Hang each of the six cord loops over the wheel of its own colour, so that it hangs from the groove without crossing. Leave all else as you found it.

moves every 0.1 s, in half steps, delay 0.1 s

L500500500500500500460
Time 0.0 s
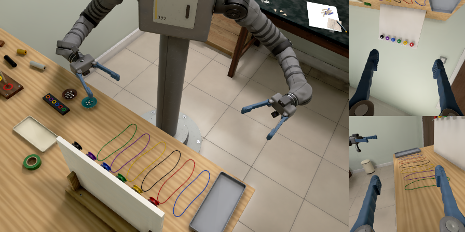C552 R448728460573514433432501427124e408737585 L593719416419507441559502419124e647725537

L490506488500500500460
L474514468500500500460
L452524444500500500460
L436532426500500500460
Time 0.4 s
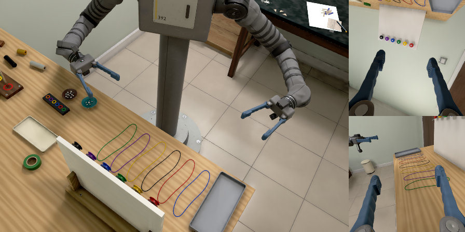C552 R448728460573514433432501427124e408737585 L591721412419507441559502419085e647726535

L430536424500502496460
L432534432498504488460
L442530448496508476470
L452524462494512468500
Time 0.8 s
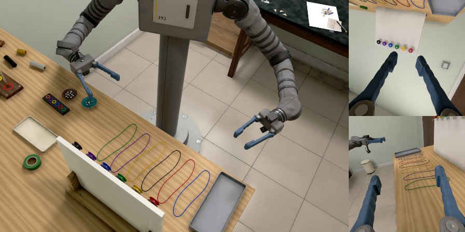C552 R448728460573514433432501427124e408737585 L579727400418510443557499418038e643728521

L462522470492514462500
L464520474490516460500
L464522476492516458500
L464520478492516458500
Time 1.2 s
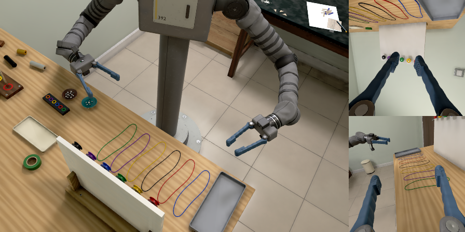C552 R448728460573514433432501427124e408737585 L571731394417525450547483414036e646722509

L464520480492516460500
L464520482492516460500
L464520482492518460500
L464520482492518460500
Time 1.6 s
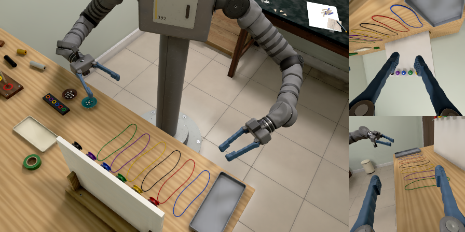C552 R448728460573514433432501427124e408737585 L564734390421543456532468411036e647715497

L464522482492516460500
L462522484492516460500
L460520488492516458500
L460520488490518458500
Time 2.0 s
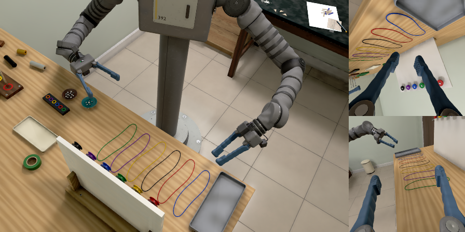C552 R448728460573514433432501427124e408737585 L557739387431562462511457410036e642709484

L460522490490518460500
L462522492492516460500
L462522494492516460500
L460522496492516460500
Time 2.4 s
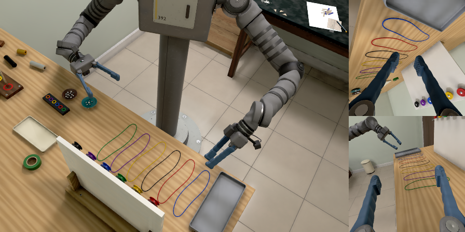C552 R448728460573514433432501427124e408737585 L551742385442574465492452412036e638706476

L462526498492518460500
L464526500492516460500
L466528502492516460500
L468530504490516460500
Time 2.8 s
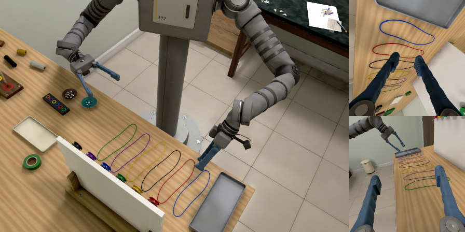C552 R448728460573514433432501427124e408737585 L544747385458584466471452417036e630703467

L472536504490518460500
L476538504492518460500e450492462
L486536504494514464500
L494528502494510472500
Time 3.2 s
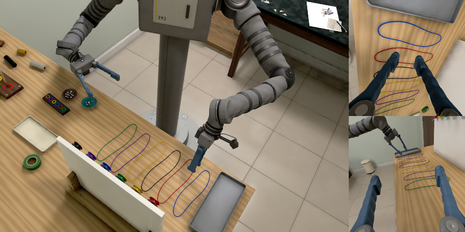C552 R448728460573514433432501427124e408737585 L539753386476590465451457424036e622701460

L500518500496506482500
hold
hold
hold
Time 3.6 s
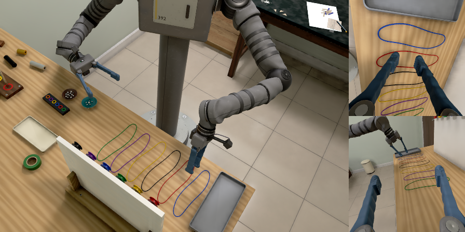C552 R448728460573514433432501427124e408737585 L539756386484592463444461427036e618700457

L492512512
L484524524
L480538530e498512504
L482542524e498506502
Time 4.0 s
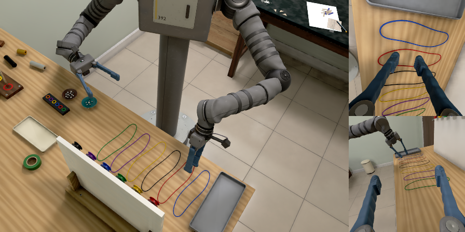C552 R448728460573514433432501427124e408737585 L537759388484592463444461426036e618701457

L488542516e498506502
L492538510
L498532504
L498522502
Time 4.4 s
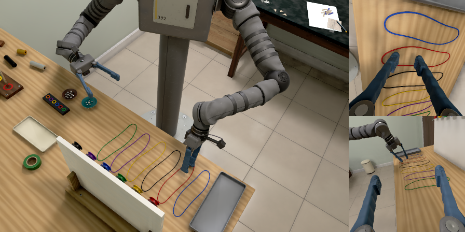C552 R448728460573514433432501427124e408737585 L535767391485592463445461426036e617703457

L500512500
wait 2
L500504500
L500502502
L506502510
L514502522
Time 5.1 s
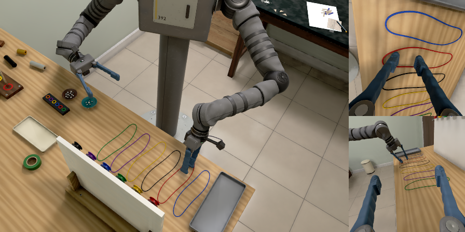C552 R448728460573514433432501427124e408737585 L535767391485592464444461426035e617703458

L524502534
L532502542
L534502546
L534502548
